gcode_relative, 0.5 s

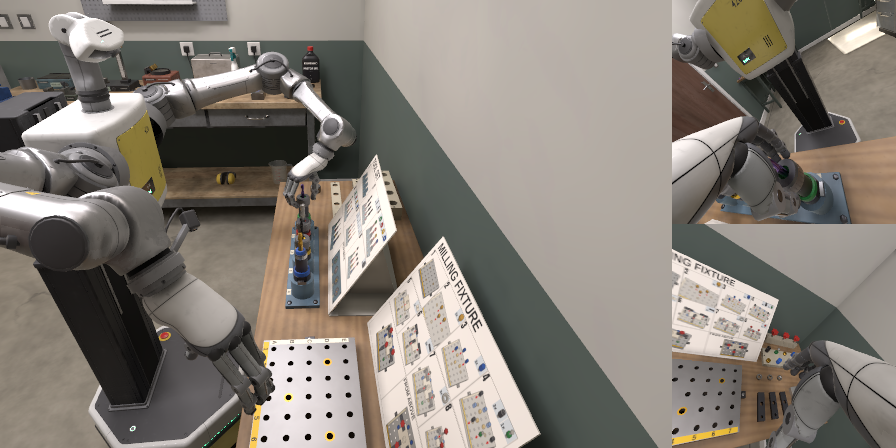R 413 -618 294, 0 0 -100, 81 -59 0, 104, tips 9 -10 133, 25 112 135, 7 113 135, -11 113 131. L 524 84 154, 1 2 -100, 91 41 1, 49, tips 13 -18 134, 25 -83 135, 6 -83 136, -12 -84 131. Base. Camera 524 -953 735, 8 83 -55, 100 -10 0

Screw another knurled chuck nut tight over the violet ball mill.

T2 G91 G1 X0.0 Y-1.0 Z-0.4 A-0.1 B0.0 C59.7 S48.9
